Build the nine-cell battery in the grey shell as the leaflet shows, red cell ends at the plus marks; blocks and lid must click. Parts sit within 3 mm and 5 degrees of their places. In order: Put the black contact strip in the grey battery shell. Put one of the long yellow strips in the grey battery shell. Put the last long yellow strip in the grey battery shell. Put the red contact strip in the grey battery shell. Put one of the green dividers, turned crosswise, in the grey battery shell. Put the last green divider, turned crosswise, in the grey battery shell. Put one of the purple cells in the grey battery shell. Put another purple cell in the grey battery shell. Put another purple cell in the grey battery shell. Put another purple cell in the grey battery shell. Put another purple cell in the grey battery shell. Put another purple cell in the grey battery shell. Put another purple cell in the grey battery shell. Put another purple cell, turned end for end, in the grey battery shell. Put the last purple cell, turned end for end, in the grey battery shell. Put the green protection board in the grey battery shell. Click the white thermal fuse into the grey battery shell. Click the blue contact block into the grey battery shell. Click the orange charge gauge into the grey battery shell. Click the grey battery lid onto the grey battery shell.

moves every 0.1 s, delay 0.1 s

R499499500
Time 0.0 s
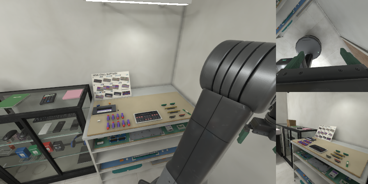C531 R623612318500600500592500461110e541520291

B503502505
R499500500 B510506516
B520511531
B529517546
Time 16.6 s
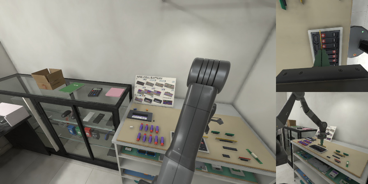C531 R593661373501600500478500403000e548534329

R459502511
R469505508
R477507506
R487508503
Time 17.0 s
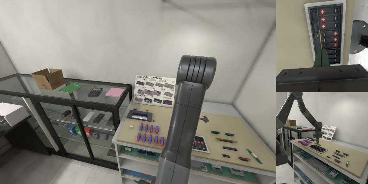C531 R579663377500600500478500403000e541533331

R495507500
R500504499
R500501499
hold
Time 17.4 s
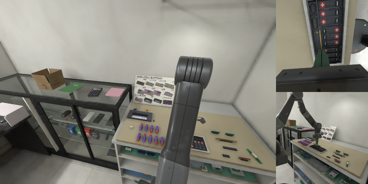C531 R578666377500600500478500403000e541534332

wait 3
R501499499
R501500499
hold
hold
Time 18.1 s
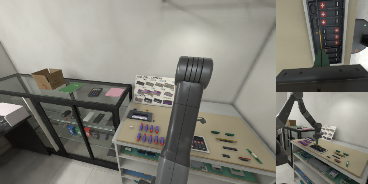C531 R578666377500600500478500403000e542534333

hold
R499502499
R499506499
R499508499
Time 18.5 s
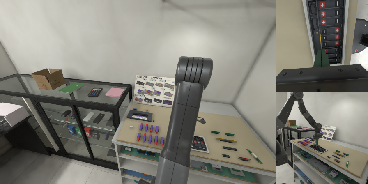C531 R578667377500600500478500403000e542535333

R500508499
R500507499
R500506499
R499505499
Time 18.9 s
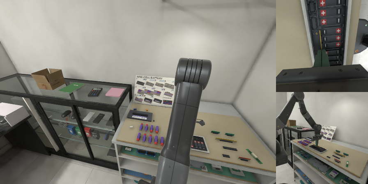C531 R578671377500600500478500403000e543537336

R499503499
hold
hold
R500500500501500500514
hold
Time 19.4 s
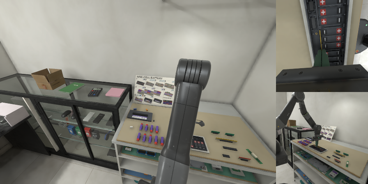C531 R578671377500600500478500403000e543537336

hold
hold
R500495499
R500488498
